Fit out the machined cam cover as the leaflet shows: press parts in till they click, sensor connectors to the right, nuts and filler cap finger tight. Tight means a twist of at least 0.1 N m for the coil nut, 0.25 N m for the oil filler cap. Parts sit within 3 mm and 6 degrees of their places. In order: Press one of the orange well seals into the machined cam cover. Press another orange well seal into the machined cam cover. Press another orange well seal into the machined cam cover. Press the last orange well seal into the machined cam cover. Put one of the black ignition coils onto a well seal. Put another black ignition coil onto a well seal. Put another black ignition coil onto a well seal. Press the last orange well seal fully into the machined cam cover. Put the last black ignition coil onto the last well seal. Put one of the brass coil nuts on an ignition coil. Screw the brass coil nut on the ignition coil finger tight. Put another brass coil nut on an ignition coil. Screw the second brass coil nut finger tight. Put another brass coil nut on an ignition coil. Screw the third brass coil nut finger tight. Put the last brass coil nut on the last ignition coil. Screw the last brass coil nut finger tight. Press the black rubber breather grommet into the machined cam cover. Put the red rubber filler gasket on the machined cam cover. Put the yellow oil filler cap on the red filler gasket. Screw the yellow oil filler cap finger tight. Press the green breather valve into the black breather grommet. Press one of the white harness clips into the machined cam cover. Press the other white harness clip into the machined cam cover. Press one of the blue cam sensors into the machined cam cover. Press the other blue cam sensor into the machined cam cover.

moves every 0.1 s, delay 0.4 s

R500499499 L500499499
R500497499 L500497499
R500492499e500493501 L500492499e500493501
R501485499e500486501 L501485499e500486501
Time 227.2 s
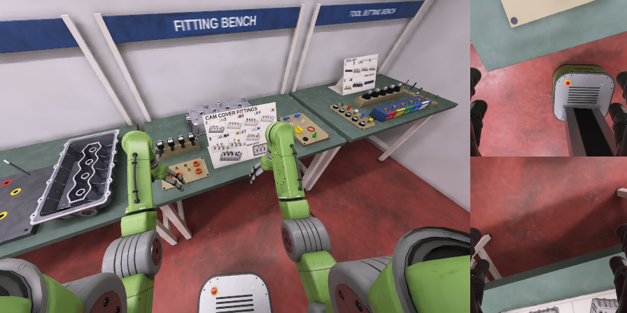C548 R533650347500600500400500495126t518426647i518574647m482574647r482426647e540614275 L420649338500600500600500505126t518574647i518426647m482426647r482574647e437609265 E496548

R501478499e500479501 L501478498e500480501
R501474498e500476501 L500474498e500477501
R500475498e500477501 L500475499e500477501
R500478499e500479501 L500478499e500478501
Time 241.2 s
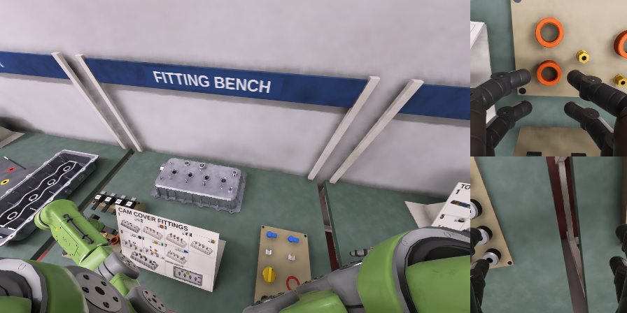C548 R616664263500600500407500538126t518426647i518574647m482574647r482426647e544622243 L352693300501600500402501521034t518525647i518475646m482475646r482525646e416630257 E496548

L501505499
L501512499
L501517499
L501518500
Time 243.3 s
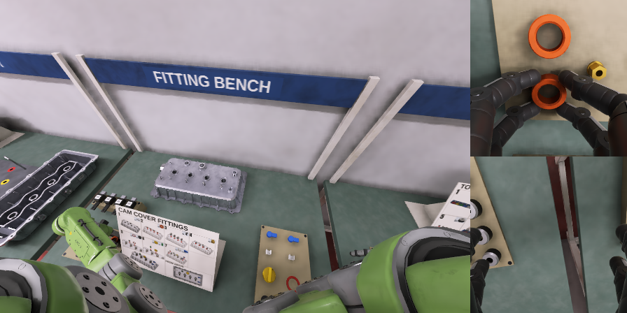C548 R616664263500600500407500538126t518426647i518574647m482574647r482426647e544622243 L352706300500600500402500521014t518516646i518486646m482486646r482515646e416634257 E496548

L501484499
L500484499
L500487499
L501493499
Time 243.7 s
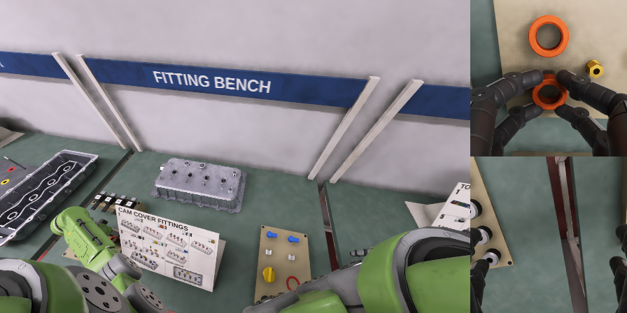C548 R616664263500600500407500538126t518426647i518574647m482574647r482426647e544622243 L352704300500600500402500521011t519514645i518487645m482487645r482514646e416634257 E496548

hold
hold
L500499500
L501498501
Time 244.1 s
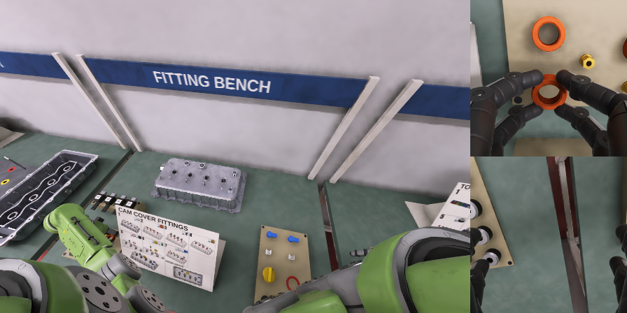C548 R616664263500600500407500538126t518426647i518574647m482574647r482426647e544622243 L352697300500600500402500521011t519514645i518487645m482487645r482514646e416632257 E496548

L502492509
L504485519
L507477530
L508471538
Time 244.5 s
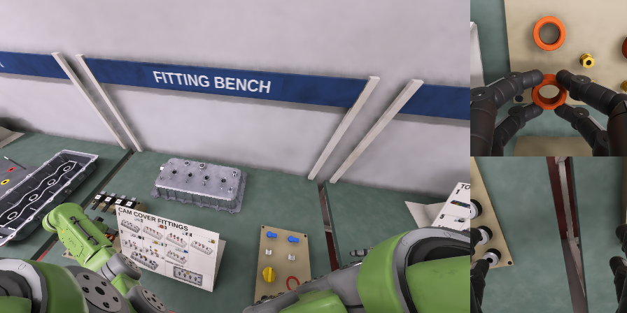C548 R616664263500600500407500538126t518426647i518574647m482574647r482426647e544622243 L352697300500600500402500521011t519514645i518487645m482487645r482514645e416632257 E496548

L510468542
L512468543
L515469541
L519471541
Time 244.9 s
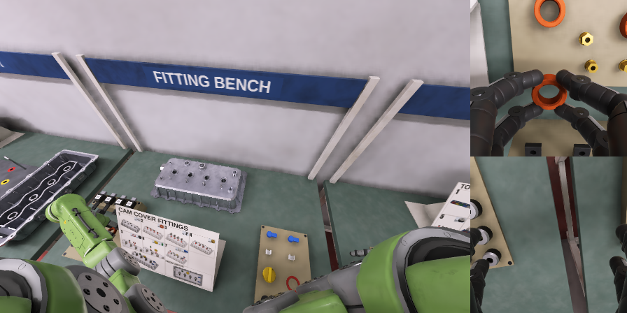C548 R616664263500600500407500538126t518426647i518574647m482574647r482426647e544622244 L354691308500600500402500521011t519514645i518487645m482487645r482514645e415629261 E496548

L526482541
L532493541
L538499537
L543500532
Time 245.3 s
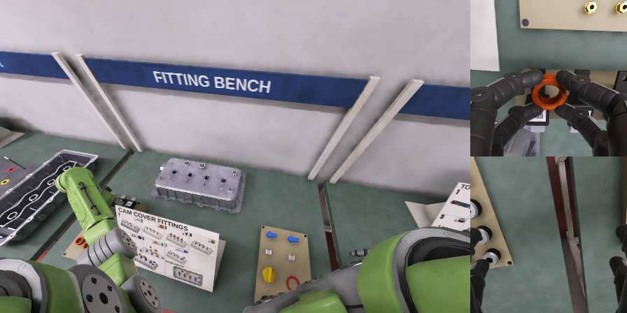C548 R616664263500600500407500538126t518426647i518574647m482574647r482426647e544622243 L359677327499600500402499521011t519514645i518487645m482487645r482514645e413621271 E496548

L547501527
L549501522i501515494m501515494r501483493
L551500517
L553500514e521504502
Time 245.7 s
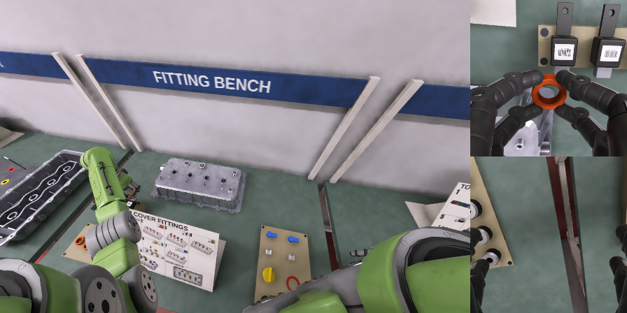C548 R616664263500600500407500538126t518426647i518574647m482574647r482426647e544622243 L373673345500600500402500521011t519514645i518487645m482487645r482514645e416616281 E496548

L553501511e521504501
L553500511e520502502
L553501511
L553502511i500513494r500484493
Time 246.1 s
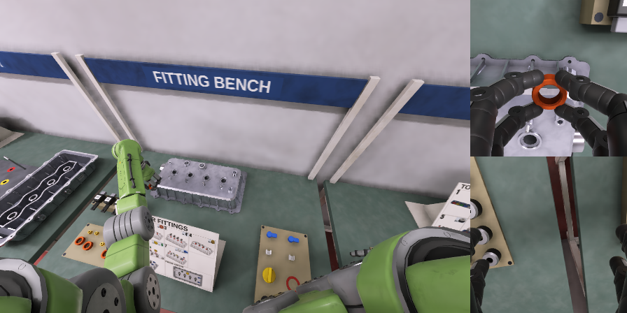C548 R616664263500600500407500538126t518426647i518574647m482574647r482426647e544622243 L394674355499600500402499521009t519513645i518488645m482487645r482514646e425616284 E496548

L553501510t499494498m500514494r500485494
L553500510i500512495m500512495
L553500511t499495498i500511495m500511495r500486494
L553500511i500510496r500487495
